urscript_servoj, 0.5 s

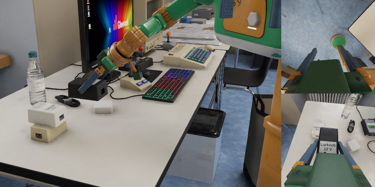R joints 17 60 -41 114 10 -84 93, 397 -364 169, 49 -51 -71, -72 -69 0, 67. L joints 153 43 -133 80 -50 104 -155, 348 251 458, 0 0 -100, 0 -100 0, 80. Torso joints 860. Camera 639 564 507, -39 -85 -36, -91 41 0
servoj([0.2955, 1.0545, -0.7235, 1.9965, 0.1775, -1.4614, 1.6190]) # right
rq_move(42) # right
servoj([2.6637, 0.7444, -2.3138, 1.3906, -0.8801, 1.8182, -2.7031]) # left
rq_move(0) # left
set_torso([0.860])

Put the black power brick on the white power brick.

servoj([0.6808, 0.7658, -0.7258, 1.2983, 0.2222, -1.1914, 1.2524]) # right
rq_move(73) # right
servoj([2.6693, 0.7505, -2.3147, 1.3984, -0.8801, 1.8202, -2.7009]) # left
